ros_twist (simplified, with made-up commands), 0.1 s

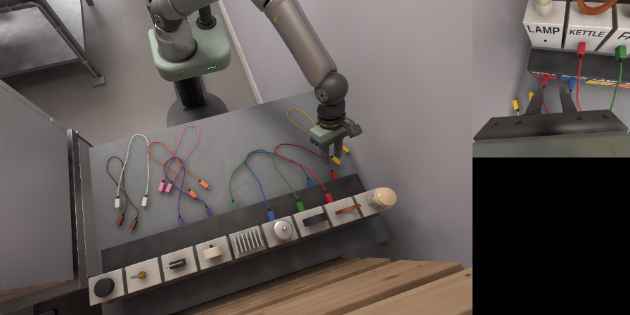R 699 358 132, 52 11 -85, 21 -98 0, 32. Camera 873 6 804, -35 10 -93, 29 96 0

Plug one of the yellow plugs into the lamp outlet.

twist: {linear: {x: -0.090, y: 0.151, z: -0.116}, angular: {x: 0.00, y: 0.00, z: 0.23}}
gripper: {position: 0.032}
